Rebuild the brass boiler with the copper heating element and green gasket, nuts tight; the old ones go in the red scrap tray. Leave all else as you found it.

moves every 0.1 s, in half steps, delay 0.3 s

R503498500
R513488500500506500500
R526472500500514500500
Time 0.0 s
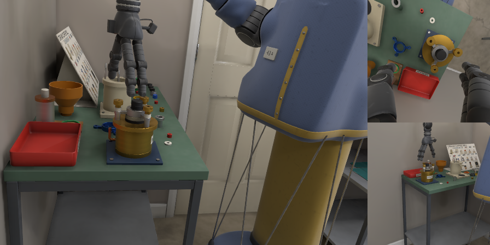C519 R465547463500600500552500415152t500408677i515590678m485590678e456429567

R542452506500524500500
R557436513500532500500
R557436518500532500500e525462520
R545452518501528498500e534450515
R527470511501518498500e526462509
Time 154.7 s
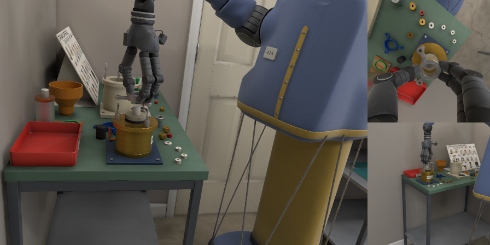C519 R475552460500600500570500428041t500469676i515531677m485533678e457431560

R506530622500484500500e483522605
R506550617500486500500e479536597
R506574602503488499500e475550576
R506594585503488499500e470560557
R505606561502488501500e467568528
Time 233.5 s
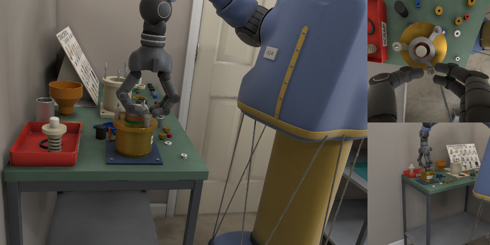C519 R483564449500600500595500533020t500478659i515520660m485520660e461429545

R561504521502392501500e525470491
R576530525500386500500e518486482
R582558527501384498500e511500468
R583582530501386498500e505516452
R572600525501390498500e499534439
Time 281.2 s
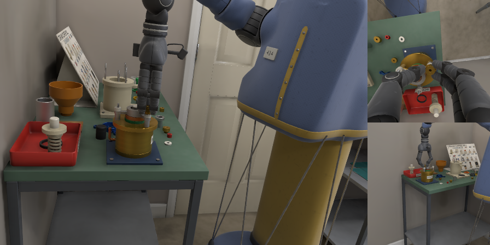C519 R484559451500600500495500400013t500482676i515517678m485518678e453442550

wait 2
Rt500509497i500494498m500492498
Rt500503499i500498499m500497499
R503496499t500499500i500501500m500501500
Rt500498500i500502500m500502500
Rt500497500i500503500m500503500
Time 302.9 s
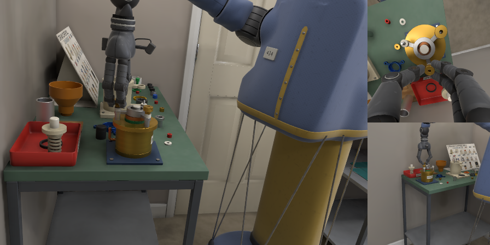C519 R464558456500600500482500402012t500481677i515515678m485516678e447449561

R503496499500502500500
hold
Rt500509496i500494498m500494498
R503496499499498502500t500503499i500498499m500498499e503494499
R503496499499494502500t500499500i500501500m500501500e507486499
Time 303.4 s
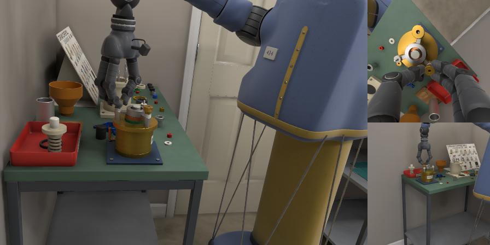C519 R464558456500600500441500419012t500481677i515515678m485516677e446452561

R503496499500486500500t500498500i500502500m500502500e507486499
R503498499500472500500t500497500i500503500m500504500
R503498499500444500500t500496500i500504500m500504500
R502498501500420500500t500495500i500507500m500507500e506486500
R502496501500408500500t500497500m500505500
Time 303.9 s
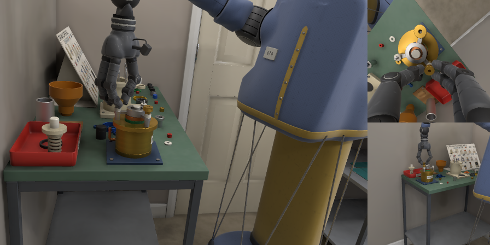C519 R464558456500600500448500414016t500478677i515517678m485518678e447449560

R502496501500404500500
R501498498500404500500i500502500e508482497
R501498498500404500500
R501498498500402500500e512478496
R503498499500402500500
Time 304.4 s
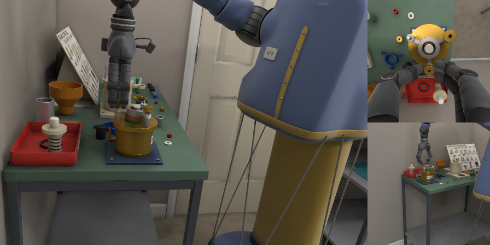C519 R463558456500600500523500403028t500474677i515524678m485524678e449445560

R503496499499402502500e512478496
R503496499500400500500
R503498499500400500500e513478495
R502498496500400500500
R503498497500400500500e516476493
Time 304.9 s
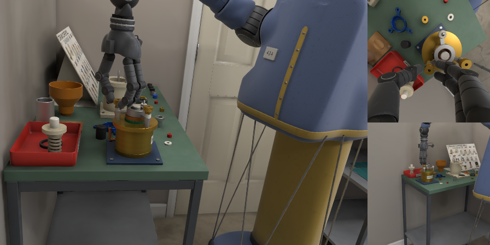C519 R463558456500600500591500459028t500474677i515524678m485524678e453438559

R503496499500402500500
R503496499498402499500e518474494
R504498500498402499500
R505496498500400500500
R504498500500400500500e518476488
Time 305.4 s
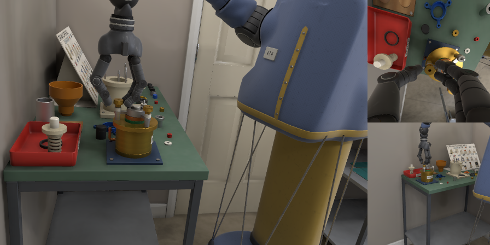C519 R463558456500600500588500548028t500474677i515524678m485524678e457431557

R503498497500400500500
R504496500499400502500
R504498500500400500500e521476491
R504496500498402499500
R504496500500402500500e524474488
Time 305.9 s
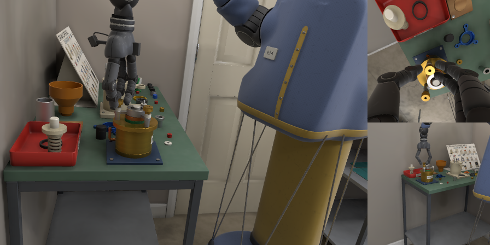C519 R463558455500600500513500599028t500474677i515524678m485524678e463423554

R504496502500402500500
R504498500500400500500e525474486
R504498502500400500500
R504496502500400500500
R504498502500402500500e526478485
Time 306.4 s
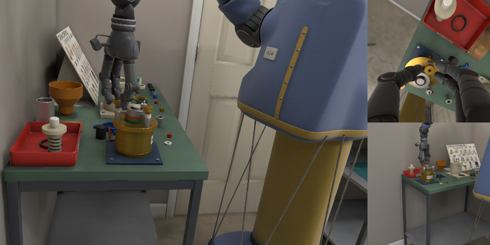C519 R464558456500600500429500570028t500474677i515524678m485524678e470416552

R502498501500402500500
R502498501500406500500e528478484
R502496501500438500500
R504496500500476500500
hold
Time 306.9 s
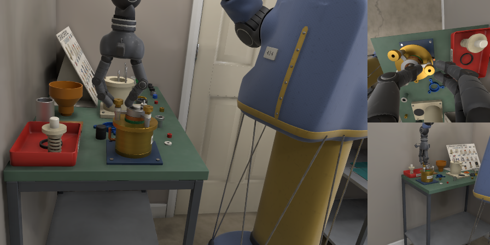C519 R464558456500600500401500485028t500474677i515524678m485524678e478408547

hold
R502498501500504500500t500504500i500496500m500498501e485512505
Rt500506500i500495500m500496501e477518508
R503498499500506500500t500506500i500495500m500495500e475522509
R503498497500510500500t500506500i500495500m500494500e475522507
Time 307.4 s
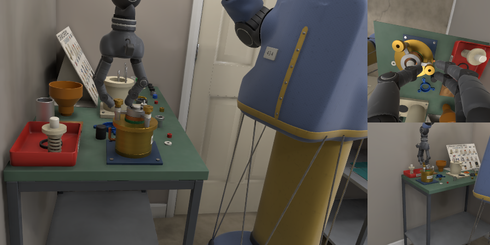C519 R464558456500600500406500467028t500474677i515524678m485524678e481406546

R503498499500522500500t500501500i500495500m500494500e477522508
R503498499500536500500i500495500m500494500e463534515
R503500497500562500500i500499500m500494500e450548521
R503498497500586500500t500504498i500498499m500498499
R503498499500594500500t500509497i500495498m500495498
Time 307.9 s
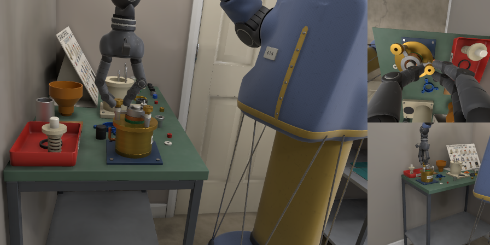C519 R464558456500600500402500480016t500479678i515517678m485517679e475410549

R503498497502596501500t500514495i500492497m500492496
R503498497502598501500t500515495i500491497m500491496
R501498498500598500500e475530507
R501498498500598500500t500512495m500490496
R501496498502598501500
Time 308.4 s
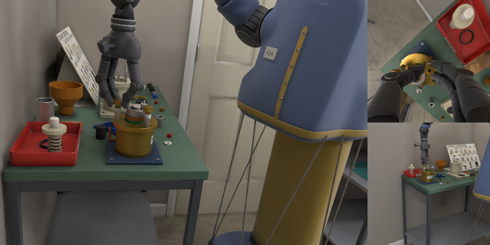C519 R464558456500600500418500557013t500481677i515516678m485516678e465420554

R500498500502598501500
R500498500499600502500e480530507
R502496501499598502500
R502496501500598500500
R502498501500598500500e481530503
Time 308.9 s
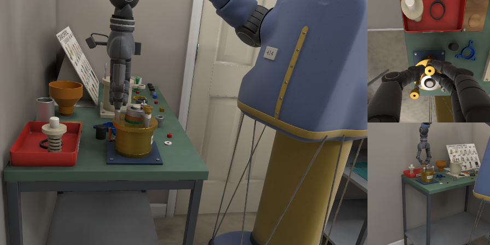C519 R463559455500600500495500600012t500481677i515515678m485516678e459428556

R502496501502598501500
R502496501502594501500
R502498501500588500500e492514503
R502496501500590500500e497506503
R504496502500594500500
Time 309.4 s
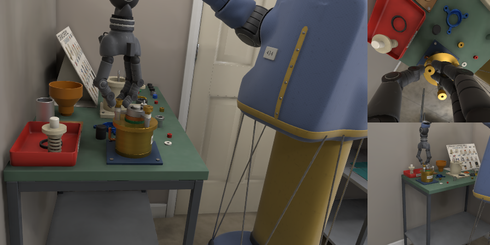C519 R463558456500600500576500565012t500481677i515515678m485516678e455435558

R504498502500596500500e485526505
R504496502500598500500
R504496500502598501500
R504496500502598501500e487526501
R504496500500598500500
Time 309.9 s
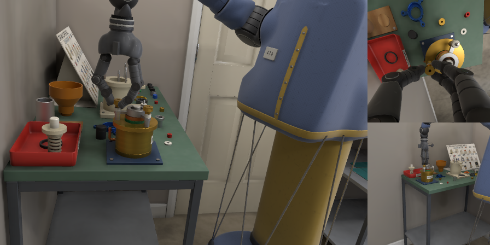C519 R463559456500600499599500484012t500481677i515515678m485516678e452439560

R504496500500598500500e488524504
R504496500500598500500
R505496498502598501500
R504496500500598500500e489524500
R505496498500598500500
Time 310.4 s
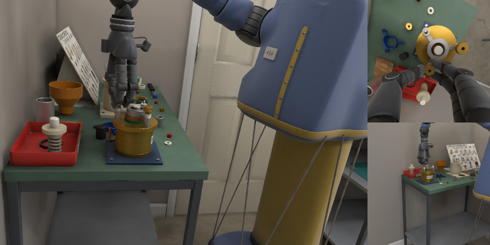C519 R463559456500600500548500412012t500481677i515515678m485516678e449446561

R505496498500598500500e491522501
R505496498500596500500
R505496498500566500500
R503496499500528500500
hold
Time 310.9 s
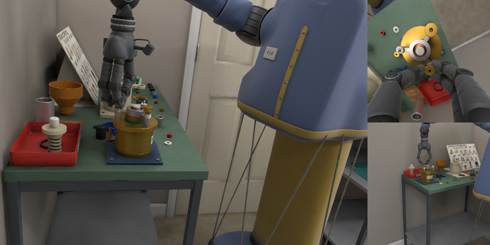C519 R464559456500600500459500409012t500481677i515515678m485516678e446451561

hold
R503496499502496501500t500507498i500495498m500494498e506488496
R503496499502494501500t500501500i500499500m500499500e510476496
R503496499500486500500t500499500i500501500m500501500e512472498
R503496499500472500500t500498500i500503500m500503500e502494501
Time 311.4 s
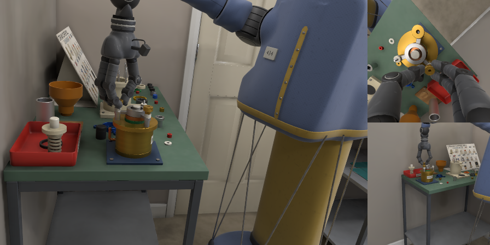C519 R464559456500600500442500419012t500481677i515515678m485516678e445454561

R503498499500444500500t500497500i500504500m500504500
R502500501500420500500t500494500i500507500m500507500e504492502
R502498501500408500500t500494499m500507500
R503496499500404500500t500498500m500505500e507484499
R501496498500404500500t500500499m500502500e509480499
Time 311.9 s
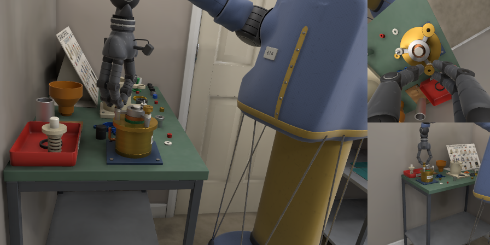C519 R464559456500600500470500405020t500477677i515519678m485519678e447449560

R501498498498404499500t500501500
R501496498498402499500e509480499
R500498500500402500500
R503496499499402502500e513478495
R503498497499400502500
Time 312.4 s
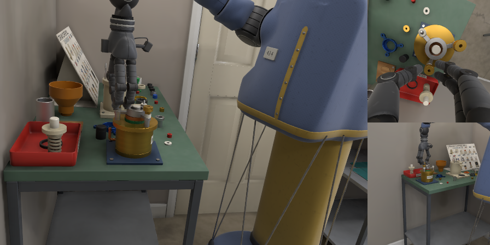C519 R463559456500600500556500417028t500474677i515524679m485525678e450443560

R503496499500402500500e513478495
R503498499500400500500
R503496497500400500500e516476493
R503498497500402500500
R503496499500402500500e516476493
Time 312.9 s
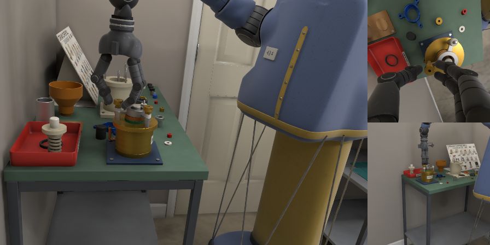C519 R463559456500600500600500495028t500474677i515524679m485525678e453437559

R504496500500400500500
R505498498500402500500e516476492
R505498498498402499500
R504498500498402499500e518474492
R504498500500400500500
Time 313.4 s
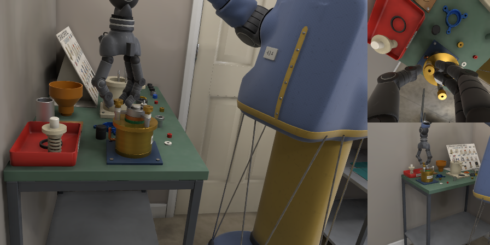C519 R463558456500600500563500577028t500474677i515524679m485525678e458429557

R505496498500400500500
R504498500500400500500
R502496501498402499500e523474492
R504496502498402499500
R504496502500400500500
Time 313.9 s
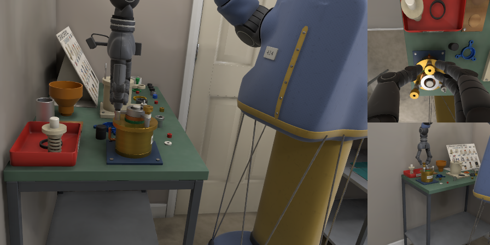C519 R464559455500600500476500597028t500474677i515524679m485525678e464422554

R504498500500400500500
R503498499500400500500e528474485
R502496501498402499500
R504496502498402499500
R503496503500404500500e528476484
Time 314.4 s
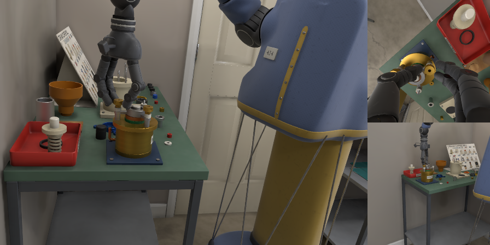C519 R464559455500600500408500539028t500474677i515524679m485525678e471414551

R504498502500438500500
R503498499500478500500
R503498499500496500500
hold
Rt500504500i500496500m500496500
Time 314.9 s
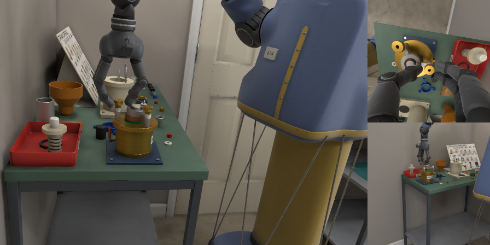C519 R464558456500600500405500469028t500474677i515524679m485525678e479407547

R504498500500502500500t500505500i500494500m500494500
R504498500499504502500t500505500i500494500
R503498499499508502500t500505500i500494500m500494500
R503498499500510500500t500505500i500494500m500494500e478518506
R503498499500520500500t500501500i500494500m500494500e464532513
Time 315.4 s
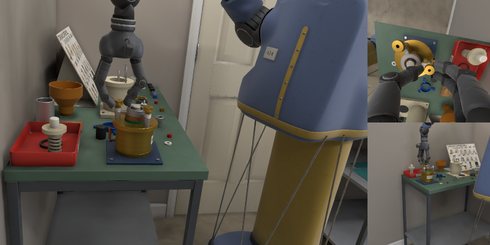C519 R464558456500600500405500468020t500478677i515520679m485521678e479407547

R503498499500534500500t500503499i500497499m500497499
R503498499500560500500t500508497i500495497m500495497
R503498497502586501500t500513495i500492496m500492496
R503498499502600501500t500515494i500490496m500491496
R503498499500602500500
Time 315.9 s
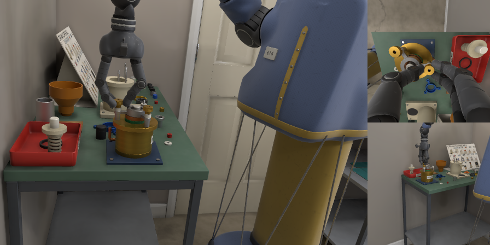C519 R464558456500600499401500489014t500479677i515516679m485516679e474411550

R501496498500602500500i500490496m500491497
R501496498500602500500e474532506
R501496498502602501500
R501496498502600501500
R501496498500600500500e477532508
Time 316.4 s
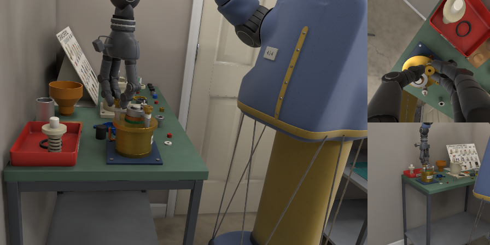C519 R464559455500600500424501566012t500481677i515515678m485515678e465420554

R502496501499598502500
R502496501501598503500
R502496501502598501500e479530504
R502496501500598500500
R502496501500598500500e481528505
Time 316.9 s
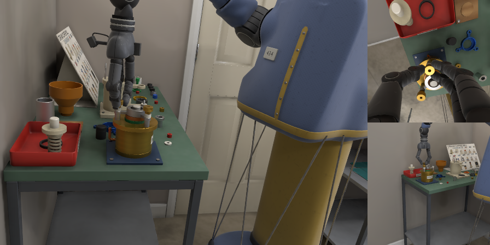C519 R463559455500600499517501598012t500481677i515515678m485515678e460427556

R502496501500598500500
R502496501502596501500
R504496502502592501500e493514501
R504496502500588500500e497506501
R504496502500590500500
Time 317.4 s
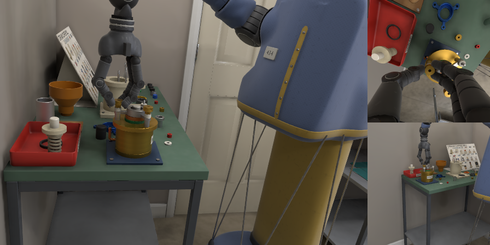C519 R463559456500600500589500546012t500481677i515515678m485516678e454435558

R504496502500594500500e486524503
R504496500502596501500
R504496500502598501500
R504496500500596500500e487526505
R503498499500474500500
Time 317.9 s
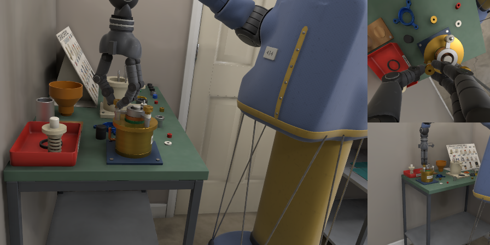C519 R463559456500600500593500463012t500481677i515515678m485516678e452439560

hold
hold
hold
hold
Rt500509497i500493498m500495498
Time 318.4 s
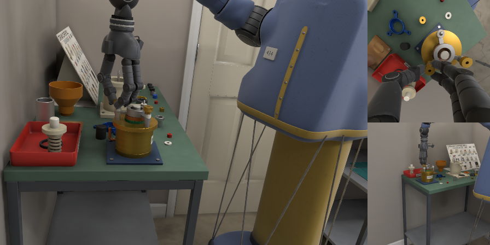C519 R463559456500600500586500448011t500481677i515516678m485515678e451441560

Rt500502499i500498499m500499499
Rt500499500i500501500m500501500
Rt500498500i500502500m500502500
Rt500497500i500503500m500504500
Rt500495500i500506500m500507500
Rt500494500i500507500m500509500
R503496499t500497500m500506500
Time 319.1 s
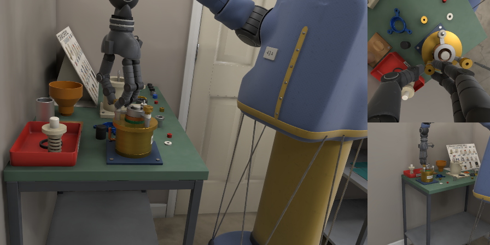C519 R463559456500600500586500448016t500479677i515518678m485517678e451441559

hold
Ri500501500
R504492500
R504476500
R502458501500496500500
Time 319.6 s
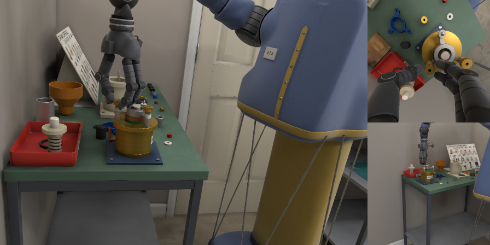C519 R463559456500600500586500449029t500474677i515525678m485525678e451441559

R504446502500478500500
R505442504500454500500e519460512
R508448512500428500500e524454516
R509458519500410500500e522458520
R513470527500402500500e517466527
